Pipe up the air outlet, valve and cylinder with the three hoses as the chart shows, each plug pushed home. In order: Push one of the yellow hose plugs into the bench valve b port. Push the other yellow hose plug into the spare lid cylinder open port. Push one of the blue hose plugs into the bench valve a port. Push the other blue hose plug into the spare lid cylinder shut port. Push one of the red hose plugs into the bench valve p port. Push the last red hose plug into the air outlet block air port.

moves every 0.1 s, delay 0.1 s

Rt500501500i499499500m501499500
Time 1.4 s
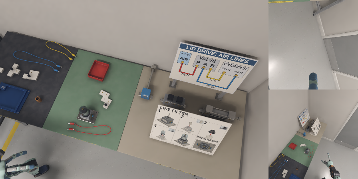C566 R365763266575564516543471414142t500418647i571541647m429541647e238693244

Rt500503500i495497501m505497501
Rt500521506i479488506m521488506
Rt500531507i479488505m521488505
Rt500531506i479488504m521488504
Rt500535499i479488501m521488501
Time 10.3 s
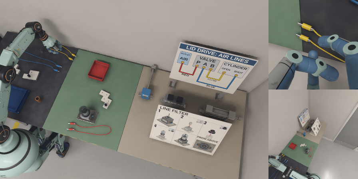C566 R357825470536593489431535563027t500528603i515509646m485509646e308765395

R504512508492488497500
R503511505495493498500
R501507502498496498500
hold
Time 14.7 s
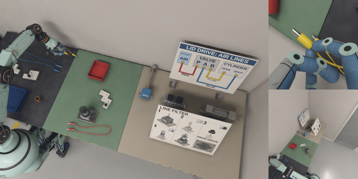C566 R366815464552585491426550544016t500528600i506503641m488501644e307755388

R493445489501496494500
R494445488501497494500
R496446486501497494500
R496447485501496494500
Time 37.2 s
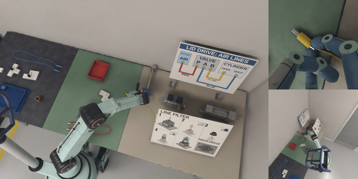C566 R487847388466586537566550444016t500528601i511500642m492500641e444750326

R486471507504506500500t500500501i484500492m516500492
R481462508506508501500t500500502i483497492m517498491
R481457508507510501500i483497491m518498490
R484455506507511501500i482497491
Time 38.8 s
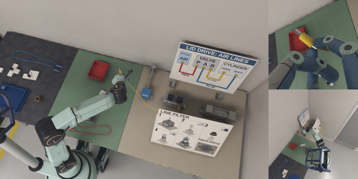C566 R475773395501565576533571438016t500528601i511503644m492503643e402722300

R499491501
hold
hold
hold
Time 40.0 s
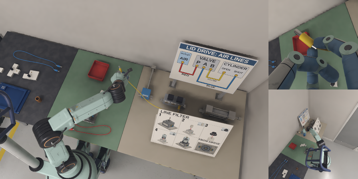C566 R476770395502564576532572438016t500528601i511503644m492503643e404722299

B499490500
B500488500
B500485500
B499483500
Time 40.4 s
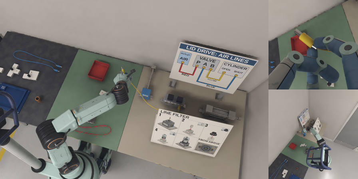C566 R480770394502564576532572438016t500528601i511503644m492503643e407722298

B498482500
B498481500
B499479500
B499477500
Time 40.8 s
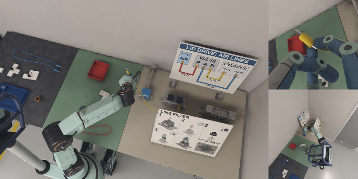C566 R488770391502564576532572438016t500528601i511503644m492503643e415722295

B499475500
B498473499
B498471499
B498471500
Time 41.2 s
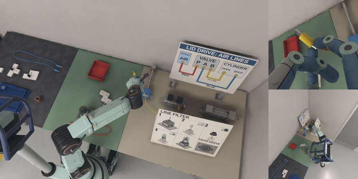C566 R498770387503565576532572438016t500528601i511503644m492503643e425722291

B498470500
B498468500
B498467500
B498466500
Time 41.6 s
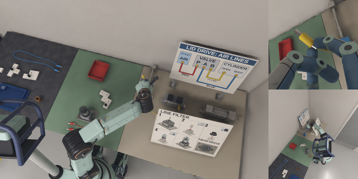C566 R511770383503564576532572438016t500528601i511503644m492503643e438722287

B498465500
B498463500
B498463500
B498462499
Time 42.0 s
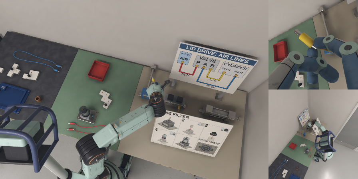C566 R526770377503564576532572438016t500528601i511503644m492503643e452722281

B498462499
B498462500
B497461500
B497460500
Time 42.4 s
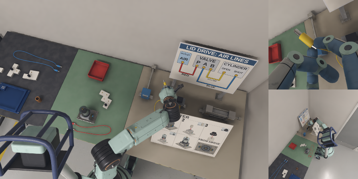C566 R544770371503564576532572438016t500528601i511503644m492503643e473722274

B498460500
B498461500
B497460500
B497460500
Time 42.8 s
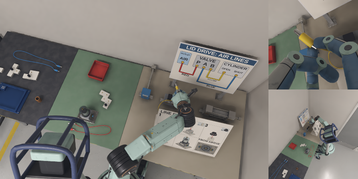C566 R560770365503565576532572438016t500528601i511503644m492503643e489722268

B498460500
B498460499
B498461499
B497461500
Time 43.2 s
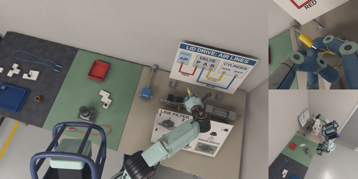C566 R575770359503564576532572438016t500528601i511503644m492503643e502722264

B497461500
B498463500
B498463500
B498464500
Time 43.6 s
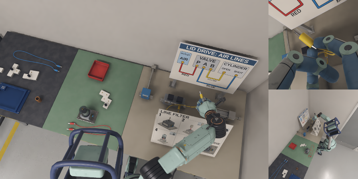C566 R592770353503564576532572438016t500528601i511503644m492503643e518722258

B498464500
B498466500
B498467499
B498468499
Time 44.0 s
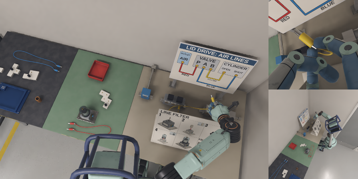C566 R608770347503564576532572438016t500528601i511503644m492503643e536722251

B498469500
B498470500
B498472500
B498473500
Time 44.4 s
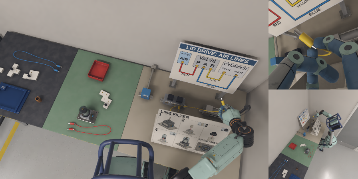C566 R621770343503564576531572438016t500528601i511503644m492503643e549722247

B499475500
B499477500
B499478500
B499480500
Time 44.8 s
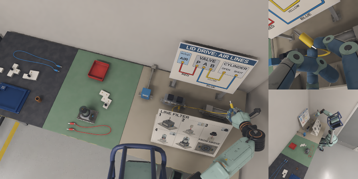C566 R631770339503564576531572438016t500528601i511503644m493503643e559722243

B499482500
B499483500
B499485500
B499487500
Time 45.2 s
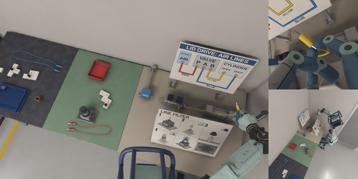C566 R638770337503564576531572438016t500528601i511503644m493503643e564722241

B499489500
B499491500
B499493500
B500495500
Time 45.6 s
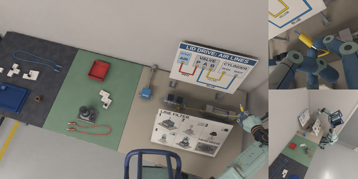C566 R643770335503564576531572438016t500528601i511503644m493503643e569722239

B500497500
hold
hold
hold
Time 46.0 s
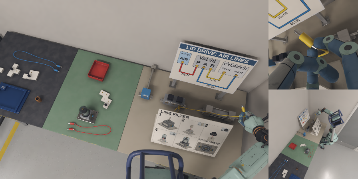C566 R644770334503564576531572438016t500528601i511503644m493503643e570722239

hold
hold
hold
R497508504498499504500
R493516508496499509500
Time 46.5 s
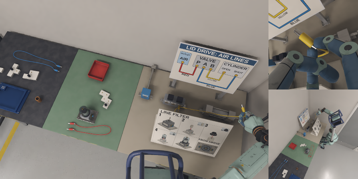C566 R644770334503564576531572438016t500528601i511503644m493503643e570722239

R489520514494497514500
R485523518491495517500
R484524519489495518500
R486525517488495519500
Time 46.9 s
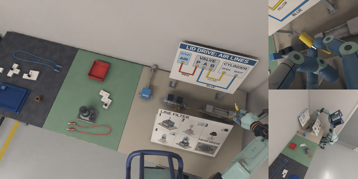C566 R639779340487570570521571432016t500528601i511503644m493503643e578724245

R488525513487496519500
R489526510486497519500
R489527507486497519500
R488527506487496519500
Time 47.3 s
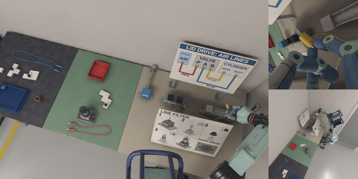C566 R632791346459575551504557418016t500528601i511503644m493503643e594735259

R484527505487496519500
R480528504487496519500
R475529502489498519500
R474531499491502519500
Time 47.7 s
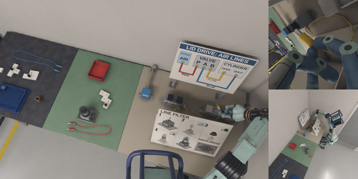C566 R623804347435569533495540408016t500528601i511503644m493503643e602745268

R480532493493509518500
R490532487495516516500
R501532482497520513500
R507532480497521510500
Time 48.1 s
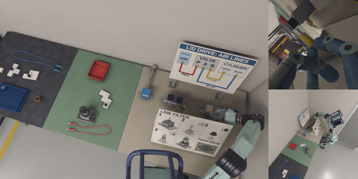C566 R616816344425555537474528407016t500528601i511503644m493503643e603746269

R509531481497519507500
R509529483497515505500
R506523489498510503500
R503518495498505502500
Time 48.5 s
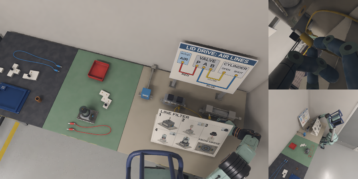C566 R620830336432547557445519419016t500528601i511503644m493503643e607745265

R501510498
hold
hold
hold
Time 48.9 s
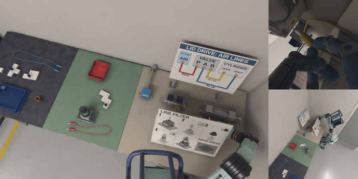C566 R620834336433547558442517420016t500528601i511503644m493503643e608746265

R500500502502504500500
R499501504504507501500
R497502505505509502500
R495504508505509502500
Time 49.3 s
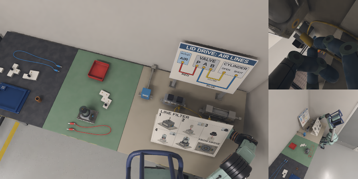C566 R620834337438543566435520427016t500528601i511503644m493503643e607745264

R493505508503506501500
R491506506
R493504504
R495503503
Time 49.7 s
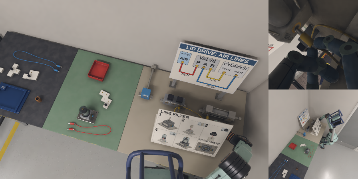C566 R617836340442540570431521431016t500528601i511503644m493503643e606746266

hold
hold
hold
R498501498502504500500
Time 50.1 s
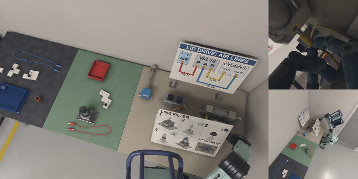C566 R616837341442541570431521431016t500528601i511503644m493503643e606746266

R497502498504507499500
R498502498503505499500
hold
hold
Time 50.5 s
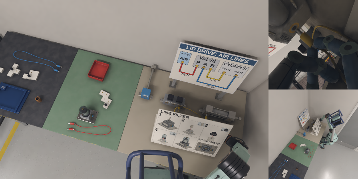C566 R616837340447538576427524436016t500528601i511503644m493503643e605744265

hold
R500499502501500500500
R501499504
R501500505
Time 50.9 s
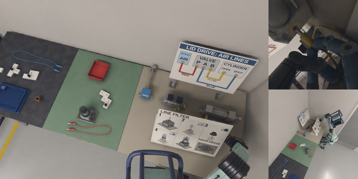C566 R616837341447538576427525436016t500528601i511503644m493503643e605745265

R502500506
R503500507
R504499508
R505498509
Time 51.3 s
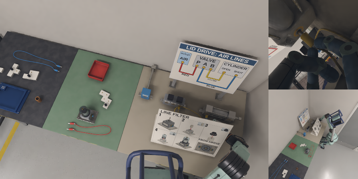C566 R617837343446538576427525436017t500528601i511505645m493505643e605746266

R505499511
R505499511
R505499513
R506499514t500500502i481490489m517492489
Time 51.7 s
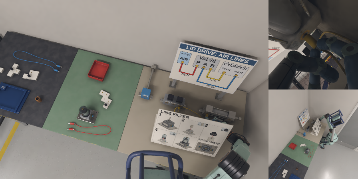C566 R618837345446538575427524436021t500528601i511510645m493509644e606747267

R506499515t500500499i481489489m517491489
R505499514t500500499
R505499515
R504500514
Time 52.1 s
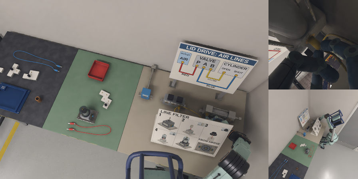C566 R620836348445538575428524435029t500528600i511518646m493517644e607748268

Rt500500501
R499501507
R495502501
R492502497
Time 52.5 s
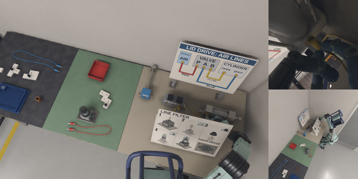C566 R619837347446538575428524435025t500528601i511513646m492513644e607748268

R492502494
R495501496t500500501m517493490
Ri481497491m517499491
Ri481500492m517501492
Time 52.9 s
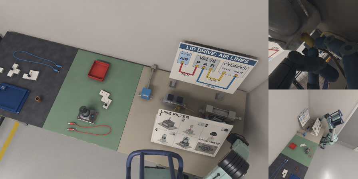C566 R618837345447538576427525436016t500528602i511504645m493504643e606746267

Rt500500499
Ri500502498m499503499
Ri509504499m491504499
Rt500500501i509504499m491504499
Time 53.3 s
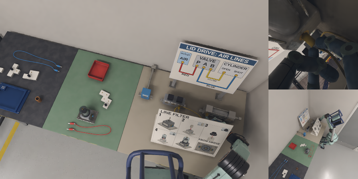C566 R618837345447538576427525436019t500528601i513506645m492505643e605746267

Ri509504498m491504498
Ri501501501m494503503
Ri497500502m499501504
Ri495499502m503499503
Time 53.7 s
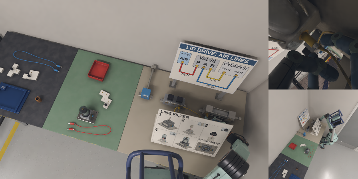C566 R617837345447538576427525436032t500528602i520510645m482510643e605746267

Ri496499501m503498502
hold
hold
Ri499500500
hold
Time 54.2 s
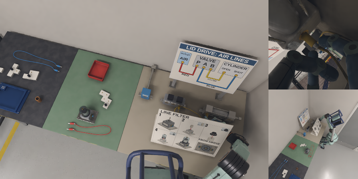C566 R617837345447538576427525436027t500528602i516509646m485508646e605746267

hold
R505496498500499500500
R510490496
R512482496498498500500
R511474500495496500500
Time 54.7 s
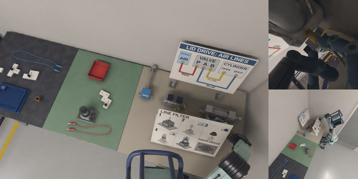C566 R620834344446538575428524435026t500528602i515509646m485508646e606746266

R508468506492495500500
R506464512489494500500
R506460517488496500500
R507457520489500499500
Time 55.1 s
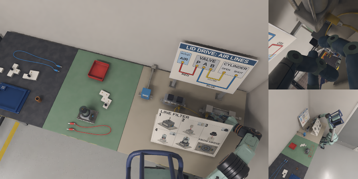C566 R623819347440547565433515427026t500528602i515509646m485508646e603742264

R506452520494505499500
R504449519500509499500
R501449516505512498500
R499450512509515497500
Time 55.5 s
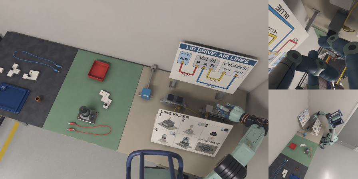C566 R626798356447553567427512433026t500528602i515509646m485508646e598738262

R495455508510516495500
R492458506510517494500
R490463504509518494500
R488467502509519493500
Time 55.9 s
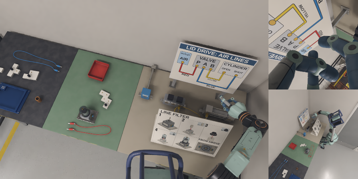C566 R624778360469545584414526455026t500528602i515509646m485508646e584728252

R486473499507519493500
R485478497505519494500
R485483496504519494500
R485487495503519495500
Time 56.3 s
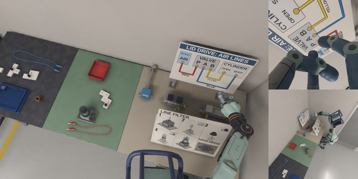C566 R618766359503537593409539488026t500528602i515509646m485508646e565720235

R485490495501518496500
R485493496500518496500
R484495498500518497500
R484497500499517498500
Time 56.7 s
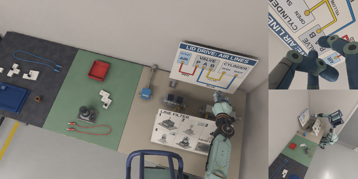C566 R612762358530535589411543513026t500528602i515509646m485508646e561719224

R483498502498517498500
R481499505497516498500
R477499509496516499500
R474500512494516499500
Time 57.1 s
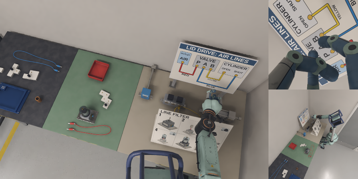C566 R604762359551538577417546533026t500528602i515509646m485508646e565719227

R470502513493515500500
R467503514493515500500
R464504515492516500500
R463506515490515500500
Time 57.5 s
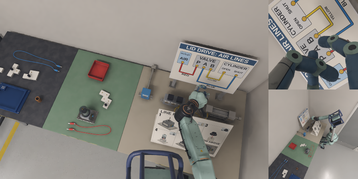C566 R590763365567546558426550545026t500528602i515509646m485508646e564723244

R463509512489515501500
R465510509489516502500
R469509504489516503500
R473508499489515504500
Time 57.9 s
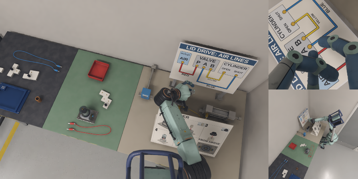C566 R576767368575555536435556551026t500528602i515509646m485508646e557729260

R479504493491513504500
R484500488494510504500
R487497487496508503500
R491496489497505502500
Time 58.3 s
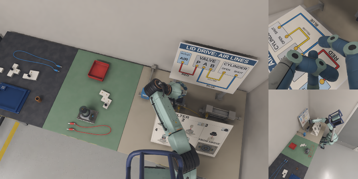C566 R566768363576564514441558556026t500528602i515509646m485508646e549738273

R496498495498503501500
R499499498
R500500500
hold
hold
